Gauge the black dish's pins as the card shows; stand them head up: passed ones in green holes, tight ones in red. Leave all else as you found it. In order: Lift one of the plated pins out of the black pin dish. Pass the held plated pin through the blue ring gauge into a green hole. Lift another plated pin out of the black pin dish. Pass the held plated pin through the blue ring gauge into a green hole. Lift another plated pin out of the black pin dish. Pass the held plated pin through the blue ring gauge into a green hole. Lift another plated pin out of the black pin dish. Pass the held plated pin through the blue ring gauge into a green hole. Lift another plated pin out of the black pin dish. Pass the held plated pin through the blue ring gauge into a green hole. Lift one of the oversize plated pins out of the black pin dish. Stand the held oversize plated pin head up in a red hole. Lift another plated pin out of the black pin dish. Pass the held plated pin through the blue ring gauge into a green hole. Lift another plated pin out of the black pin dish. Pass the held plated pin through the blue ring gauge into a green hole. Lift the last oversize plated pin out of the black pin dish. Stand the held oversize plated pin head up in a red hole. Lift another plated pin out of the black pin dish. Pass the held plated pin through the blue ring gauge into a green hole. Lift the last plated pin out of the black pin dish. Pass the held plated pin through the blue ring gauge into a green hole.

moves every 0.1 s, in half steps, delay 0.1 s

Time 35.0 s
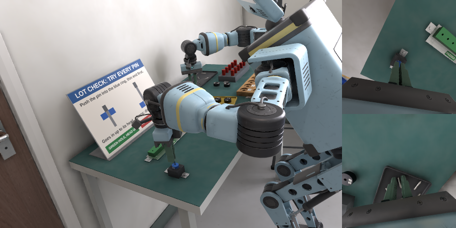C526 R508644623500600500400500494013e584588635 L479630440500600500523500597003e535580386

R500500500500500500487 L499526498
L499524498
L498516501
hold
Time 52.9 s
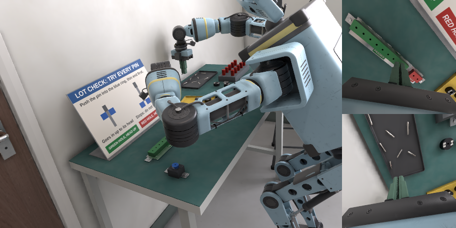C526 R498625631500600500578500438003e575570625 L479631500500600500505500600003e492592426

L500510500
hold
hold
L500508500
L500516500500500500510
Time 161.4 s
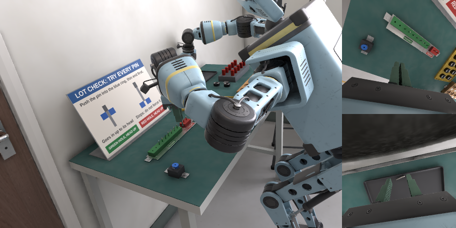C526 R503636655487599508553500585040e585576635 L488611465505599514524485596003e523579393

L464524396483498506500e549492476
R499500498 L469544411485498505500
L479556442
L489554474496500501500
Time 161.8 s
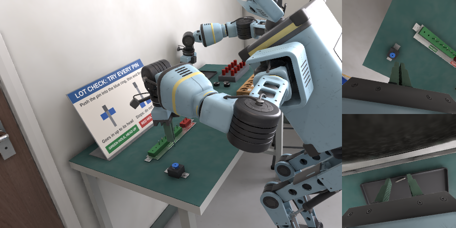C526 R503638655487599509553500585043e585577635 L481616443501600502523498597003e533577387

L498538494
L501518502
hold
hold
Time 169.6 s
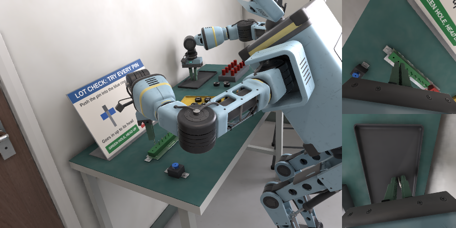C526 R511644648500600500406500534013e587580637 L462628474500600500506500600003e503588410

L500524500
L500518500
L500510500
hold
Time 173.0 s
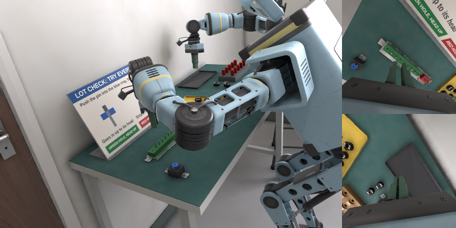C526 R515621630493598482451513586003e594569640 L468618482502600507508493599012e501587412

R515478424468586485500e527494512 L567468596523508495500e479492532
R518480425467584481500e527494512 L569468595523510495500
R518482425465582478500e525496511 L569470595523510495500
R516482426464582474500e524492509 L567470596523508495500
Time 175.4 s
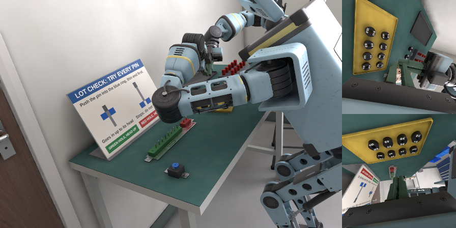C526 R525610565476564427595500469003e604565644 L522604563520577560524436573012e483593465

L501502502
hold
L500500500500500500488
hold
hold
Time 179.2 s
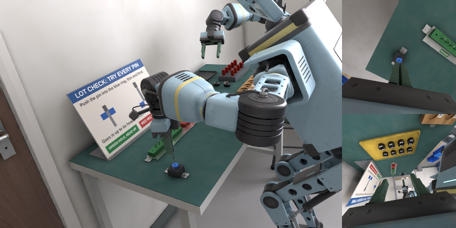C526 R531594582476564427595500469060e616565648 L479623439500600500523500597003e536574387

hold
L501500502
hold
L501506502
L501518502
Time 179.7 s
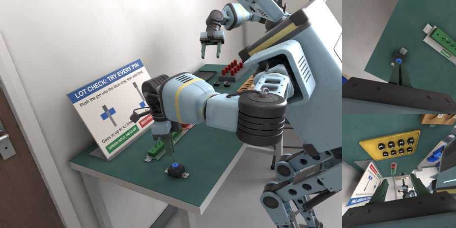C526 R531594582476564427595500469060e616565648 L479624439500600500523500597003e536574387

L501526502
L498524501
L500516500
hold
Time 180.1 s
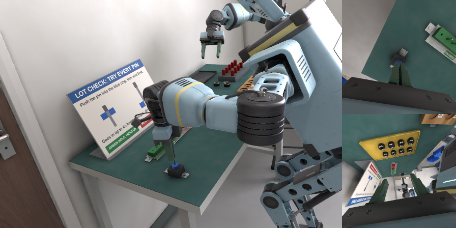C526 R531594582476564427595500469060e616565648 L479629440500600500523500597003e536573387

hold
hold
L500514500
L499526498e501508497
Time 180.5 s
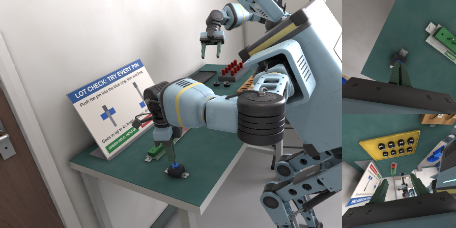C526 R531594582476564427595500469060e616565648 L480630440500600500523500597003e536573387

L499524498
L498516501
hold
hold
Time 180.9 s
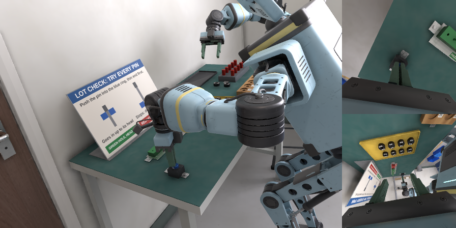C526 R531594582476564427595500469060e616565648 L479634439500600500523501597004e536574387

hold
hold
L500488500
L500474500
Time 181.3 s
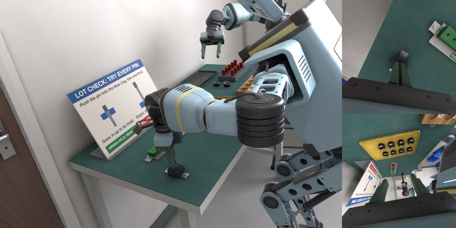C526 R531594582476564427595500469060e616565648 L479634440500600500523500597003e536574387

L500464500
L500460500
L500456500
L496458506500498500500
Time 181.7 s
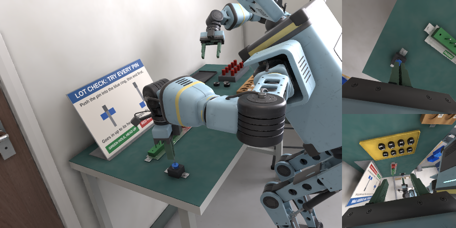C526 R531594582476564427595500469060e616565648 L479626440500600500523500597003e536574387

L476472531500494500500
L455488563500490500500
L438496587500486500500
L430498596500484500500
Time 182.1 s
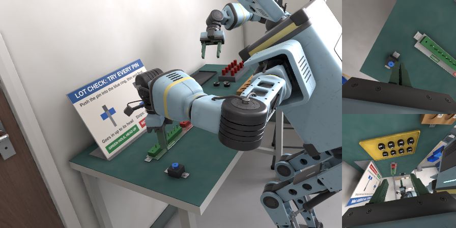C526 R531594582476564427595500469060e616565648 L473621449500600500518500598003e527577390

L431504598500484500500
L439514589501484502500
L460530557
L483542520
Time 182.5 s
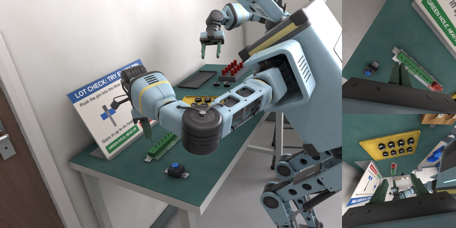C526 R531594583476564427595500469060e616565648 L459623469500600500506500600003e505588407

L498530501
L501510497
hold
hold
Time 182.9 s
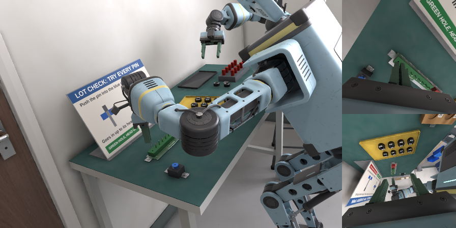C526 R531594582476564427595500469060e616565648 L459628469500600500506500600003e504589409

L500512500e501494497
L502524499
L502524499
L500518500
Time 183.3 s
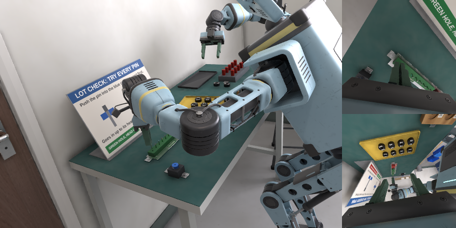C526 R531594582476564427595500469060e616565648 L459631469500600500506500600003e504589408

L500510500
hold
hold
L500508500
L500516500500498500510
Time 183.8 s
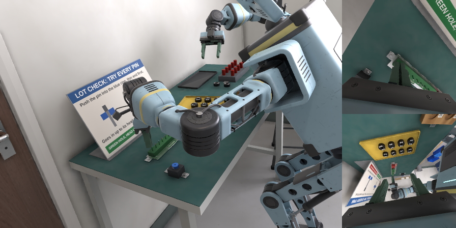C526 R531594582476564427595500469060e616565648 L459633469500600500506500600003e505589408

L500514500500498500509
hold
hold
L500496500
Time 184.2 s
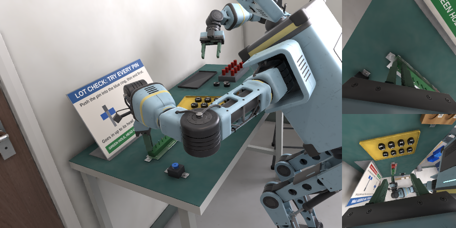C526 R531594582476564427595500469060e616565648 L459635469500600500505500600012e505590408

L500478500
L502456499500502500505
L507434496
L516420491500500500526
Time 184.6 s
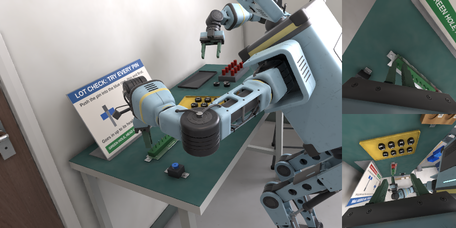C526 R531594582476564427595500469060e616565648 L459631469500600500506500600017e505589408

L540422474
L560432459497500499529
L562446459
L549462469500500500500
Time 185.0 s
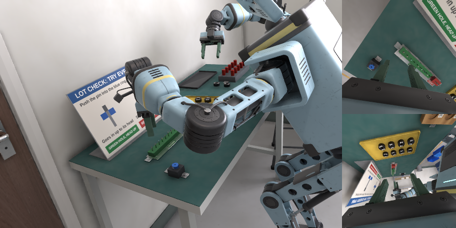C526 R531594583476564427595500469060e616565648 L467614464500600500506500600057e508585404

L526480483
hold
hold
L500502500
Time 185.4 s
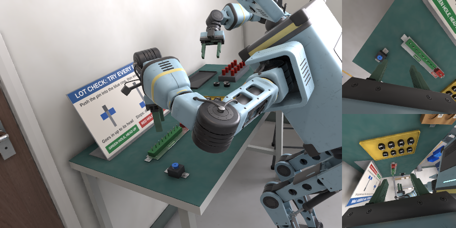C526 R531594582476564427595500469060e616565648 L473609460499600500506500600060e513582399

hold
hold
hold
hold
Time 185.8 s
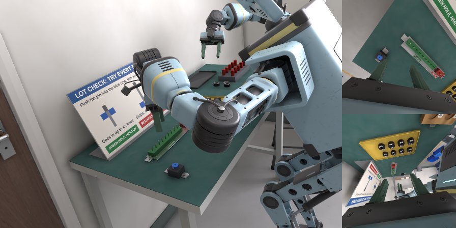C526 R531594582476564427595500469060e616565648 L473609460499600500506500600060e513582399

hold
hold
hold
hold
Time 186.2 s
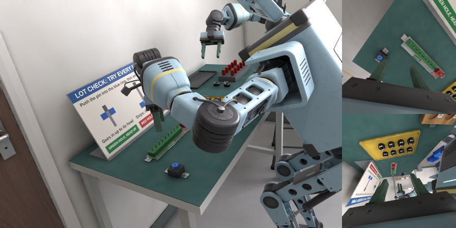C526 R531594582476564427595500469060e616565648 L473609460500600500506500600060e513582399

hold
hold
hold
hold
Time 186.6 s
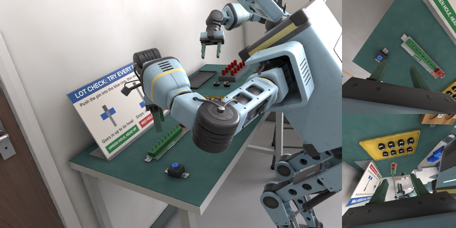C526 R531594582476564427595500469060e616565648 L473609460500600500506500600060e513582399

done
